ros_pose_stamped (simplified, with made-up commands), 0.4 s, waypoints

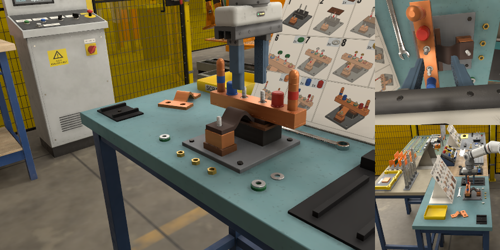R 600 -346 972, 0 -1 -100, -98 -19 0, 44. Base. Camera 253 -817 1120, 40 84 -36, 89 -45 -6
pose: {position: {x: 0.6004, y: -0.3462, z: 0.9719}, orientation: {x: 0.770, y: -0.638, z: 0.003, w: 0.003}}
gripper: {position: 0.0437}
base: {forward: 0.0000, left: 0.0000, turn_left: 0.000}

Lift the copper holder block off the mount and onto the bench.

pose: {position: {x: 0.6170, y: -0.3339, z: 0.9524}, orientation: {x: 0.770, y: -0.638, z: 0.003, w: 0.002}}
base: {forward: 0.0001, left: 0.0000, turn_left: 0.000}
